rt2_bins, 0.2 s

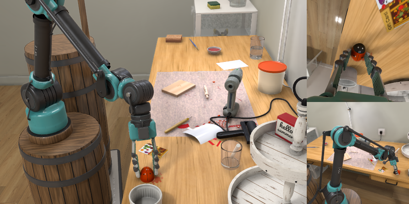R 686 352 24, 31 1 -95, -3 100 0, 43. Camera 1540 304 733, -88 9 -47, 12 99 -5

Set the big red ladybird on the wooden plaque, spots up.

0 123 130 140 128 128 137 173
